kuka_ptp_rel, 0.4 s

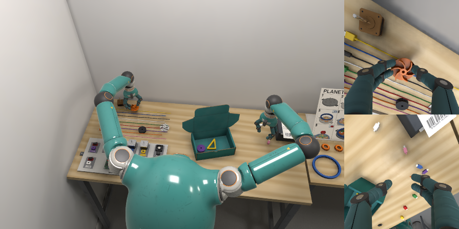R joints 118 87 -107 98 -71 79 -33, 471 -383 148, -1 -1 -100, -48 -88 1, 40, tips 0 -29 145, 12 28 147, -12 28 147. L joints 108 61 -119 56 -54 68 -53, 598 404 51, 0 -1 -100, 52 -85 0, 35, tips 0 29 145, 12 -20 147, -12 -25 146. Torso joints 460. Base. Camera -544 -172 1406, 63 18 -76, 23 -97 -3

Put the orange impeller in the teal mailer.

R: PTP_REL {A1 -0.12, A2 -0.09, A3 -0.05, A4 -0.06, A5 0.01, A6 -0.08, A7 -0.03}
R: GRIP(40.2)
L: PTP_REL {A1 3.01, A2 0.50, A3 -1.86, A4 0.24, A5 1.36, A6 1.75, A7 -0.38}
L: GRIP(20.0)
